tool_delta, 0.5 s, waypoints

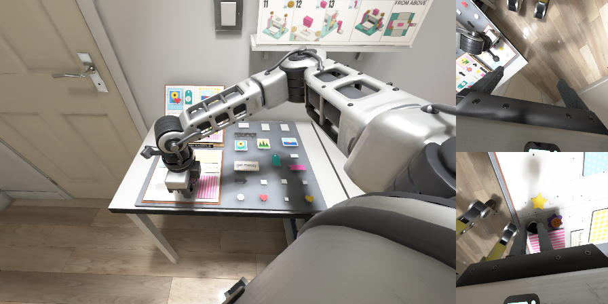R -114 440 272, 0 100 0, 4 0 100, 22. L -290 57 142, 0 100 0, -82 0 -57, 110. Base. Head -35 46. Camera 1286, 0 72 69, 100 0 0

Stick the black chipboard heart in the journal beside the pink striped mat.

R501500502500501500494 L500500500 B500500500 E502499
